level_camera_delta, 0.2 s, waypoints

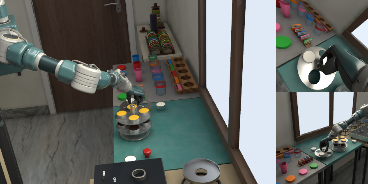R -92 892 1620, -8 99 15, 87 -1 49, 8, tips 15 31 124, 15 62 125, 7 45 63, -10 43 56, -22 42 51. Base. Camera 1745, -4 46 89, 100 9 0

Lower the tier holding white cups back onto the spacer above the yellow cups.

R500472501500503500492t501516494i502485495m500500500r500499500l501500501 B500500500
